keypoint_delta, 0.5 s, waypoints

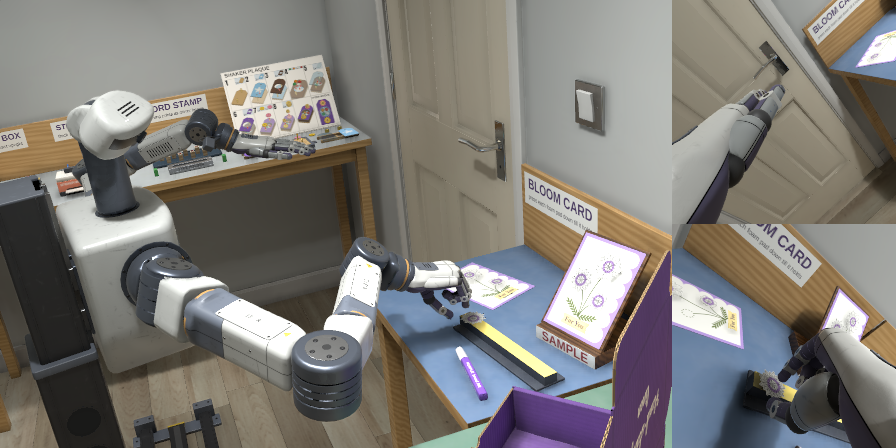R 137 699 1215, 36 93 9, 90 -37 24, 10, tips 15 29 124, 15 65 125, 6 43 74, -10 40 66, -21 39 60. L -219 563 1716, 34 94 1, -94 34 -3, 29, tips 55 -104 74, 27 -143 97, 4 -153 102, -17 -145 97, -40 -123 85. Base. Camera 757, -5 38 92, 99 13 0

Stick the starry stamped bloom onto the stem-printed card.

R510519509500499499500499499t500500500i500500500m500500500r500500500l500500500 L500500500t500500500i500500501m500500500r499500500l500500500 B500500500
